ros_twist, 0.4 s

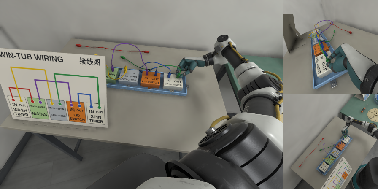R 383 -514 59, -12 79 -60, 99 16 2, 0, tips 17 37 124, 17 58 125, 6 45 63, -11 43 56, -22 41 51. Base. Camera 82 -48 557, 48 -36 -80, -56 -83 3

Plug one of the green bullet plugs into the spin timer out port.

twist: {linear: {x: 0.000, y: 0.000, z: 0.009}, angular: {x: 0.00, y: 0.00, z: 0.00}}
gripper: {position: 0.000}
thumb: {thumb_x: 0.000, thumb_y: 0.000, thumb_z: 0.000}
index: {index_x: 0.000, index_y: 0.000, index_z: 0.000}
middle: {middle_x: 0.000, middle_y: 0.000, middle_z: 0.000}
ring: {ring_x: 0.000, ring_y: 0.000, ring_z: 0.000}
little: {little_x: 0.000, little_y: 0.000, little_z: 0.000}
cmd_vel: {linear: {x: 0.000, y: 0.000}, angular: {z: 0.000}}
